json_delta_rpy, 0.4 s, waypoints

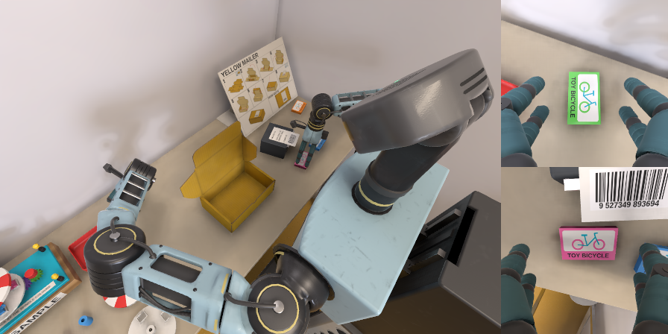R 317 -343 851, 0 3 -100, 32 -95 -3, 112, tips 19 -66 131, 19 66 131, -19 66 131, -19 -66 131. L 682 252 855, 56 22 -80, 36 -93 0, 83, tips 18 49 131, 19 -50 131, -19 -50 131, -19 49 131. Base. Camera 80 299 1595, 38 -46 -80, -75 -67 3

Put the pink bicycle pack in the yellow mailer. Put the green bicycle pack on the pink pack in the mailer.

{"right": {"position": {"x": -0.6, "y": 0.2, "z": 0.3}, "thumb": {"thumb_x": -0.1, "thumb_y": 0.4, "thumb_z": -0.2}, "index": {"index_x": 0.0, "index_y": -0.1, "index_z": 0.1}, "middle": {"middle_x": 0.0, "middle_y": -0.7, "middle_z": 0.0}, "ring": {"ring_x": 0.0, "ring_y": 0.1, "ring_z": 0.1}}, "left": {"position": {"x": 2.8, "y": -0.3, "z": 0.2}, "rotation": {"roll": 0.0, "pitch": -0.8, "yaw": 0.0}, "grip": 0.75, "thumb": {"thumb_x": 0.1, "thumb_y": 0.2, "thumb_z": 0.0}, "index": {"index_x": 0.0, "index_y": -0.3, "index_z": 0.0}, "middle": {"middle_x": 0.0, "middle_y": -0.1, "middle_z": -0.2}, "ring": {"ring_x": 0.0, "ring_y": -0.2, "ring_z": 0.4}}, "base": {"forward": 0.2, "left": -0.1, "turn_left": 0.0}}
